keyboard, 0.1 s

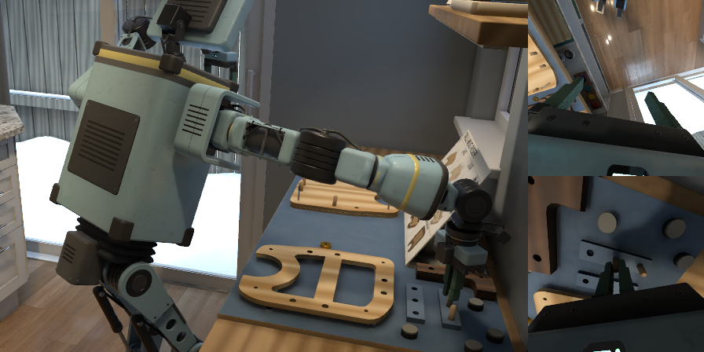R 424 580 993, 0 100 0, 28 0 -96, 10. L -132 325 1824, 0 100 0, -73 0 68, 110. Base. Camera 638, 2 33 94, 100 -5 0

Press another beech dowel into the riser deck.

R> a1 r21 w2 x10
